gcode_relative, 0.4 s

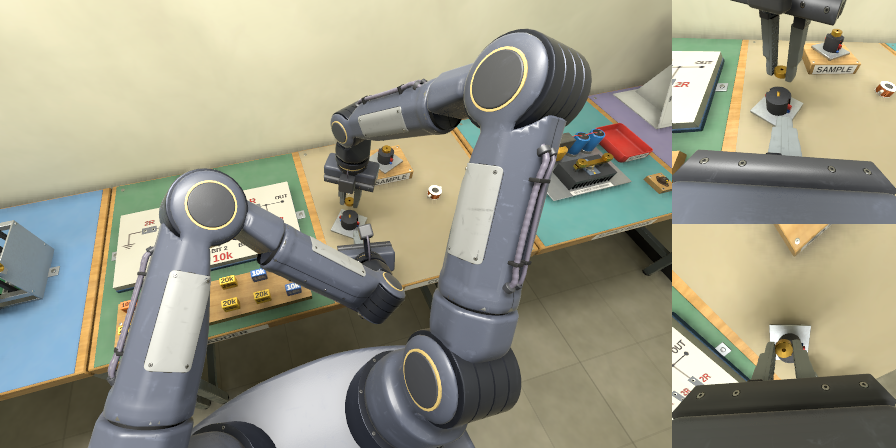R 489 -237 72, 0 1 -100, -61 -79 -1, 22. L 401 -223 46, 84 -22 -50, -26 -97 0, 0. Camera 40 -28 691, 53 -20 -82, -36 -93 0

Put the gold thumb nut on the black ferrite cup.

T1 G91 G1 X-19.5 Y6.5 Z-4.1 A0.2 B0.3 C3.4 S16.1
